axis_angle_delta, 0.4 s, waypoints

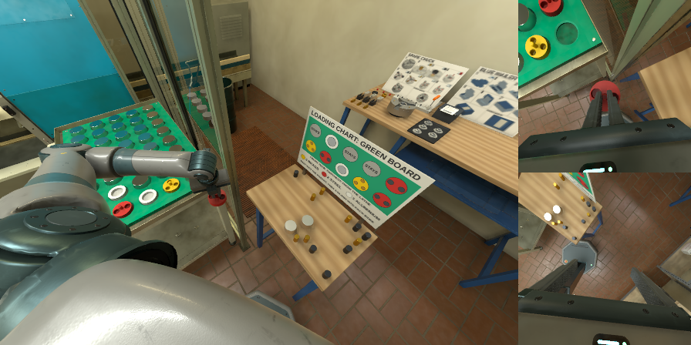R 333 -360 484, 0 0 -100, 0 -100 0, 128. L 421 369 131, 20 17 -97, 68 -73 1, 13. Base. Head 25 50. Camera 124 32 763, 58 27 -77, 42 -91 0

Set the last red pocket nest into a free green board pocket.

right position: 0.0 0.0 0.0
left position: 0.3 11.7 0.1; rotation: 0.00 0.01 1.00 16.8; gripper: 0.0
base: 0.0 0.0 0.0
